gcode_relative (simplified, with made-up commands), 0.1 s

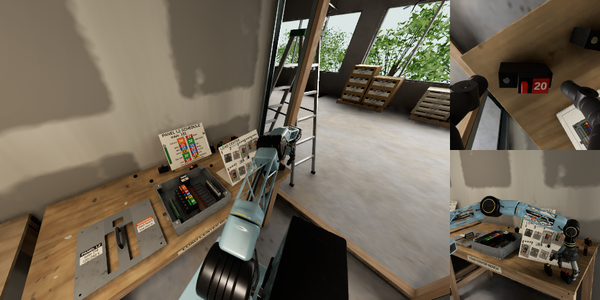R 105 -907 71, 8 6 -99, 80 59 11, 95, tips 0 -60 176, 30 124 157, 0 58 178, -30 122 160. Base. Camera -13 127 836, 44 -70 -56, -84 -53 0

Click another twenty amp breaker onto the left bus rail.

G91 G1 X0.3 Y-0.6 Z-6.4 A0.0 B0.0 C0.0 S89.2
M100 (thumb) 0.0 1.0 0.0
